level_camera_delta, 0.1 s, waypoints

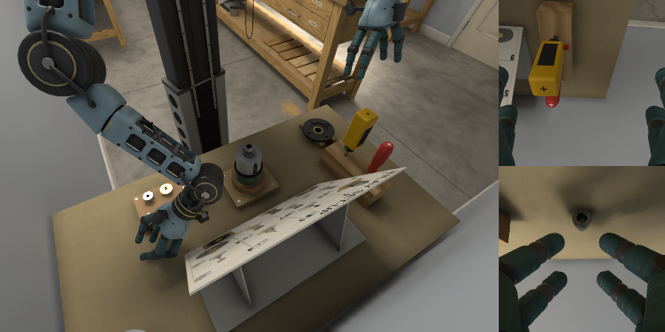R -219 576 196, -65 67 -36, 48 0 -88, 26, tips 19 -21 131, 19 21 131, -19 21 131, -19 -21 131. L 301 320 550, 17 95 -25, 83 0 55, 112, tips 19 66 131, 19 -66 131, -19 -66 131, -19 66 131. Base. Camera 1442, 2 80 60, 100 -2 0

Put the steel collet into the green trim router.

R501502500500500500501t500500500i500500500m500500500r500500500 L500500500500499500500i500500500 B500500500
